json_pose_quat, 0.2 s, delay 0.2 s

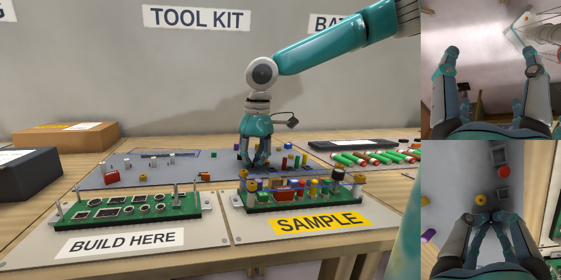R 359 -449 869, 1 -1 -100, 9 100 0, 12, tips 0 -12 124, 13 0 124, 0 13 124, -12 0 124. L 311 398 1148, 0 0 -100, 0 -100 0, 126, tips 0 73 123, 73 0 123, 0 -73 123, -73 0 123. Base. Head -46 17. Camera 142 -67 1058, 67 -69 -29, -72 -70 0
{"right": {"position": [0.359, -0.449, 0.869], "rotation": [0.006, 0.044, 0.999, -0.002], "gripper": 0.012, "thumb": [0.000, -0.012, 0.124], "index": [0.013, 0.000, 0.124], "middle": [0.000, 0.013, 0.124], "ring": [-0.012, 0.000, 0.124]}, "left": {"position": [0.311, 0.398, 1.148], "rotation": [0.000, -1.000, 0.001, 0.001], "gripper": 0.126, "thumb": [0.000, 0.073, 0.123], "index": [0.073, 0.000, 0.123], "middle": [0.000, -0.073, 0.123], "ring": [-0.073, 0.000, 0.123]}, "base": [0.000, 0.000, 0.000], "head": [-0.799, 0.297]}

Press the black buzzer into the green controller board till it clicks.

{"right": {"gripper": 0.000, "thumb": [0.000, 0.005, 0.113], "index": [-0.012, 0.000, 0.107], "middle": [0.000, -0.012, 0.107], "ring": [0.013, 0.000, 0.106]}}
